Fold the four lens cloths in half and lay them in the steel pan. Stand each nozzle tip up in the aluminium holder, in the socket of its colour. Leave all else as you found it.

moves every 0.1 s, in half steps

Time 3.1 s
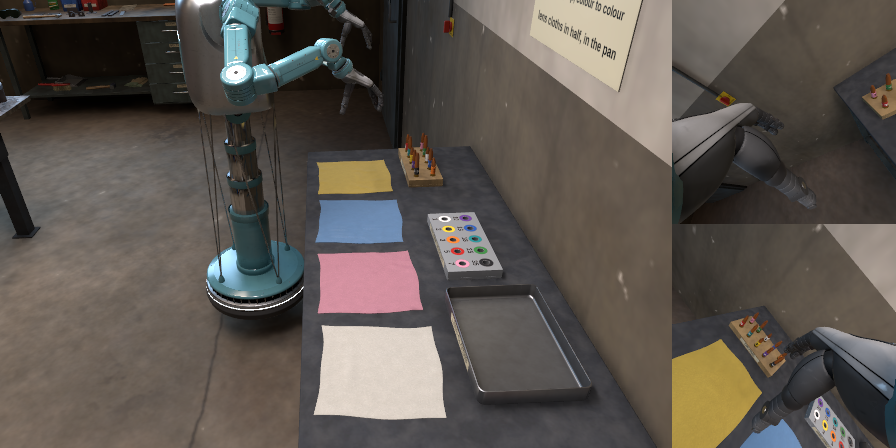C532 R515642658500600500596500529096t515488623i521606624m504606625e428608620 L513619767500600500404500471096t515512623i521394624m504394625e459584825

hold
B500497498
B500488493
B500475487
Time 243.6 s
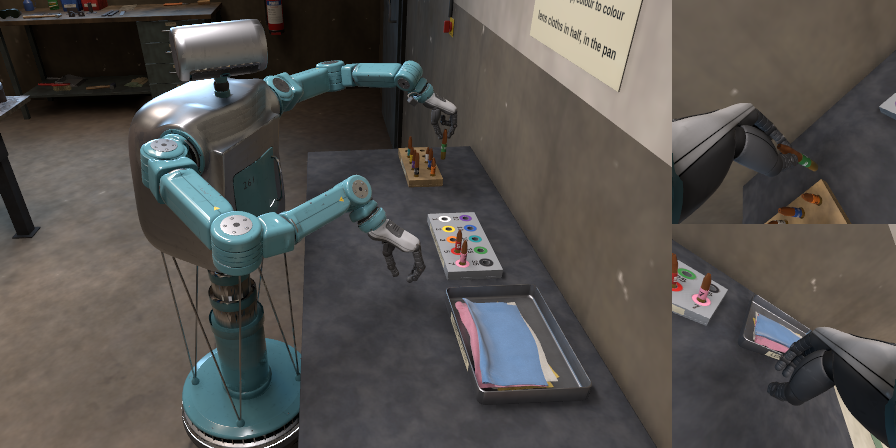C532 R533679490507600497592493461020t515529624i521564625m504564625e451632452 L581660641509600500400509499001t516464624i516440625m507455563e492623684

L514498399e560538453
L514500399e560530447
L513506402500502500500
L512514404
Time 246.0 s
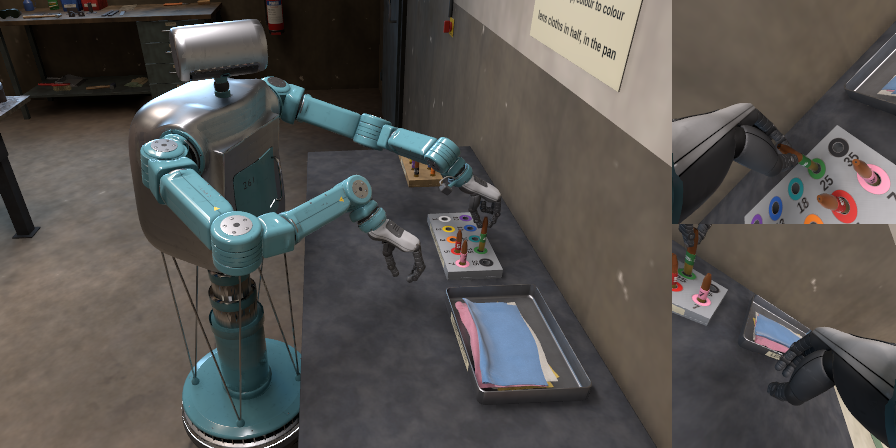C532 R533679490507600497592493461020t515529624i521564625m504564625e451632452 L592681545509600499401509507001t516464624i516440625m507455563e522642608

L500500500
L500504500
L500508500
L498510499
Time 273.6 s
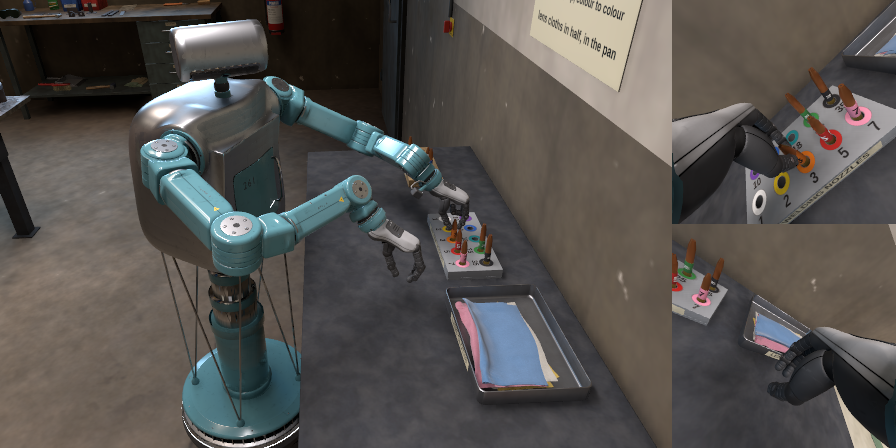C532 R533679490507600497592493461020t515529624i521564625m504564625e451632452 L575691558509600498400509502002t515465624i516441625m507455563e517655627

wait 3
Lt501493498i501507498
Lt500501500i500501500
Li500499500
Lt500502500i500498500
Lt500502500i500498500
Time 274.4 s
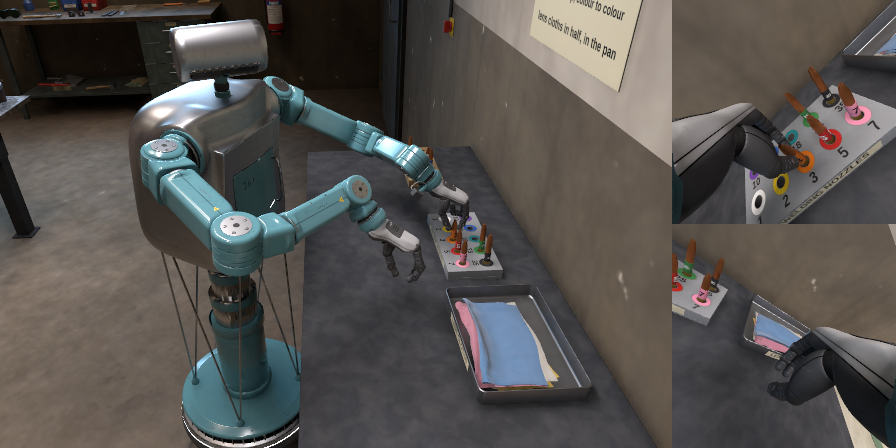C532 R533679490507600497592493461020t515529624i521564625m504564625e451632452 L575691558509600498400509502005t515467624i516439625m507455563e517655627

Lt500503500i500497500
Lt500507500i499493500m500500502
Lm500501507
Lm499500506
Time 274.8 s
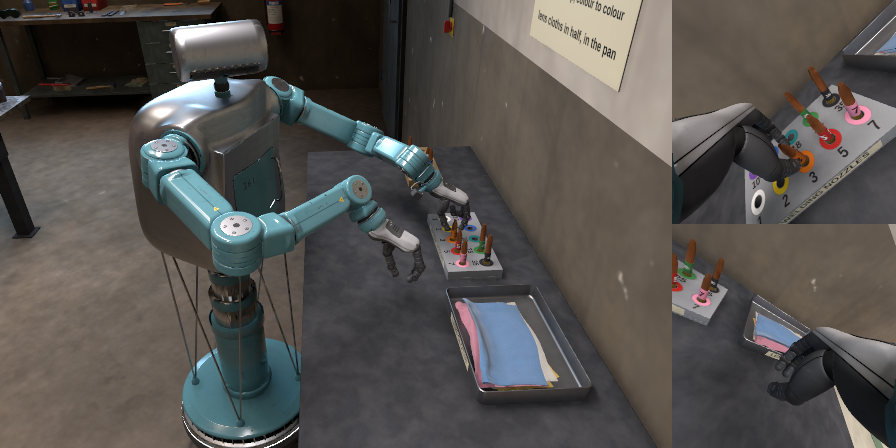C532 R533679490507600497592493461020t515529624i521564625m504564625e451632452 L575691558509600498400509502013t515473624i515433625m507456566e517655627

Lm499500503
Lm500500502
Lm500500502
Lm500499503
Lm500500502
Lm500500502
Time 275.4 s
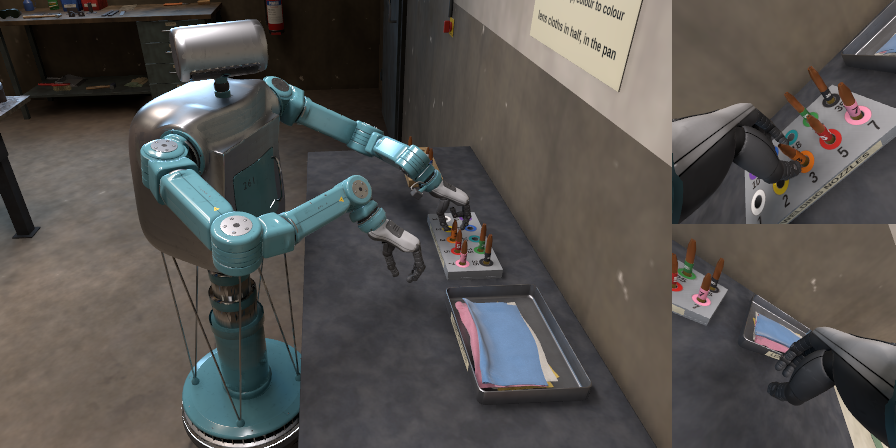C532 R533679490507600497592493461020t515529624i521564625m504564625e451632452 L575691558509600498400509502016t515475624i515431625m506456572e517655627

Lm500500502
Lm500500502
hold
Lm500500501
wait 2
L500484500e506486501
L500466500
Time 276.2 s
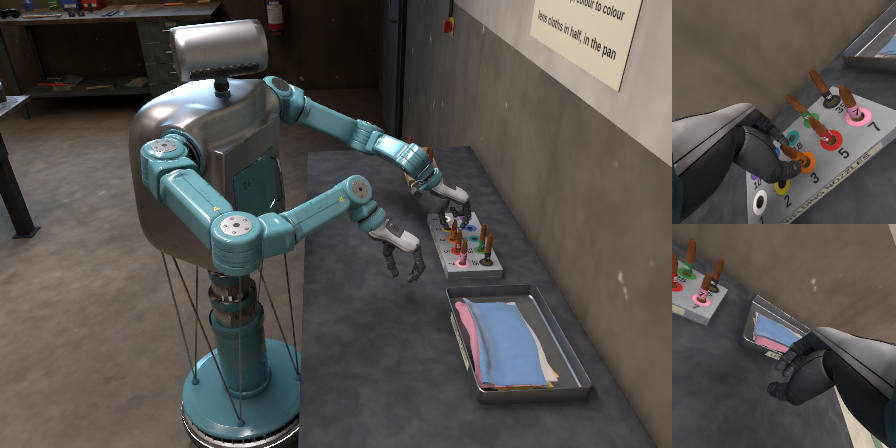C532 R533679490507600497592493461020t515529624i521564625m504564625e451632452 L576689558509600498400509502016t515475624i515431625m507456574e518654627

L500458500
L500462504
L499464522
L493470543
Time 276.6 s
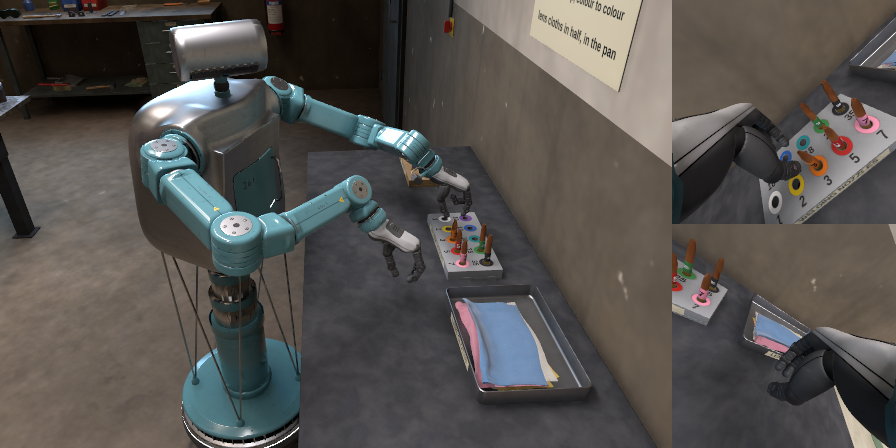C532 R533679489507600497592493461020t515529624i521564625m504564625e451632452 L575681561509600498400509502016t515475624i515431625m507456574e519651629

L491478566
L490488583502500501500
L488494596502498501500
L487498602e471484595
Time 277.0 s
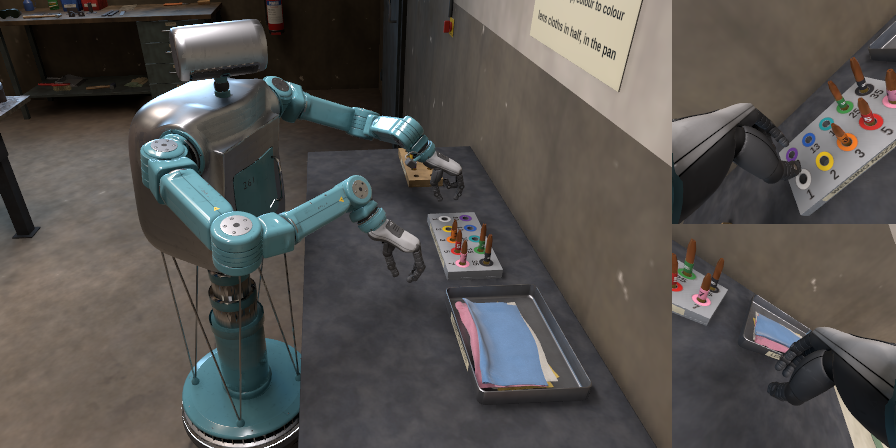C532 R533679490507600498592493461020t515529624i521564625m504564625e451632452 L573678580509600498400509502016t515475624i515431625m507456574e516649644

L488498605e466476597
L488496605e458472593
L486496604502498501500e454464589
L486498604
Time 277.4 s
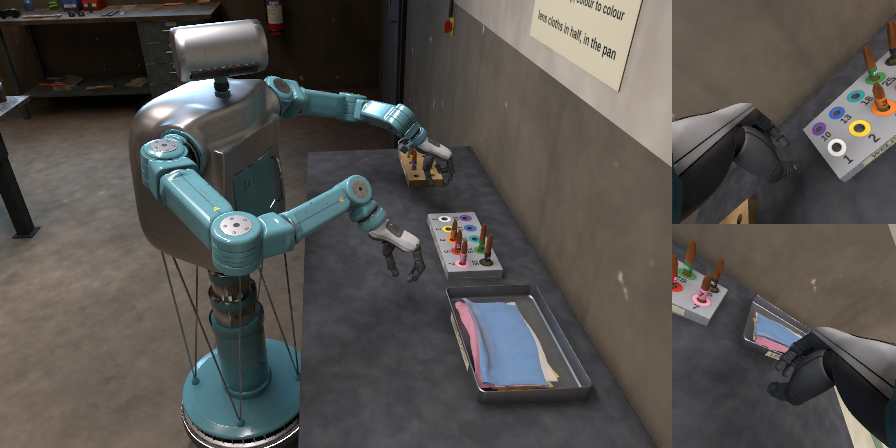C532 R533679490507600497592493461020t515529624i521564625m504564625e451632452 L570678602509600499400509501016t515475624i515431625m507456574e507643665

L488498605
L488498605500498500500
L488498605
L488496605
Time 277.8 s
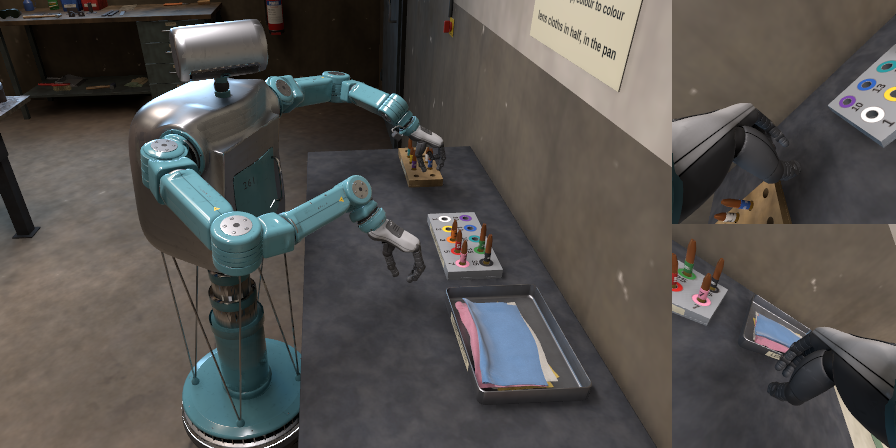C532 R533679490507600497592493461020t515529624i521564625m504564625e451632452 L568677625509600499400509500016t515475624i515431625m507456574e495631681

L488496605
L486496604499498502500
L486498606
L487498607502498501500
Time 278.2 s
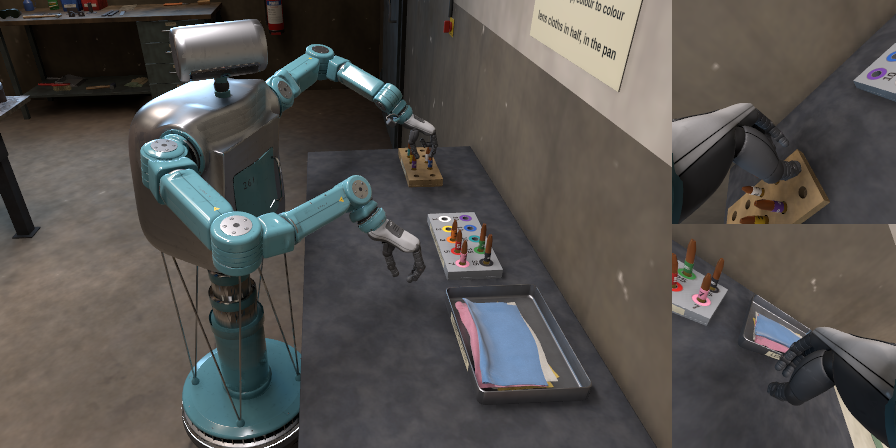C532 R533679490507600497592493461020t515529624i521564625m504564625e451632452 L565677648509600499400509499016t515475624i515431625m507456574e482613690

L488498605
L486498604500498500500
L486496604500498500500e464454501
L486498604e472464498
